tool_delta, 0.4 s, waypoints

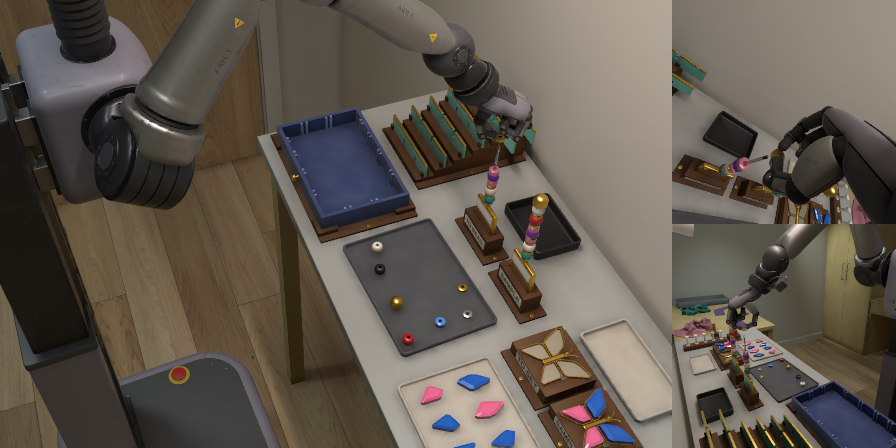R 244 860 936, 1 100 0, 100 -1 5, 4, tips 14 26 91, 15 48 92, 6 37 53, -8 36 47. Base. Camera 1088, 0 75 67, 100 0 0

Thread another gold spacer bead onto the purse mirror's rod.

R502501502500500500496t500504498i501496498m500500500r500500500 B500500500
